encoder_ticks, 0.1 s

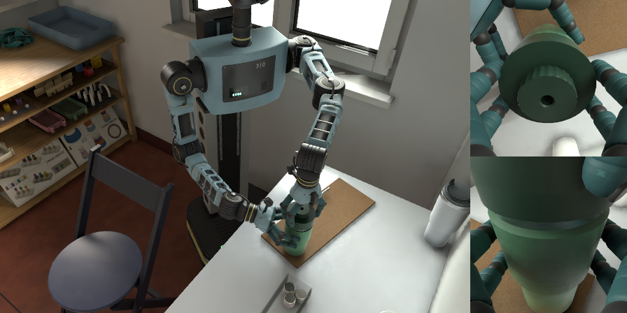R joints 3 1 -7 93 -109 44 -161, 561 -41 99, 65 74 -18, 75 -66 0, 75, tips 19 -45 131, 19 46 131, -19 45 131, -19 -45 131. L joints 89 -9 -91 39 -90 89 139, 565 -38 180, 0 0 -100, -2 100 0, 74, tips 19 44 131, 19 -46 131, -19 -44 131, -19 42 131. Torso joints 664. Base. Camera 1160 -525 1066, -68 31 -67, 41 91 1
2081,2063,1970,3102,809,2552,211,75,19,-45,131,19,46,131,-19,45,131,-19,-45,131,3061,1947,1016,2486,1021,3059,3627,74,19,44,131,19,-46,131,-19,-44,131,-19,42,131,664,0,0,2048

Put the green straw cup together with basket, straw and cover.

2081,2063,1971,3104,811,2553,212,60,18,-26,130,19,16,128,-19,16,128,-19,-18,129,3059,1944,1014,2480,1020,3056,3254,59,18,30,131,20,-24,130,-18,-24,129,-18,24,129,664,0,0,2048
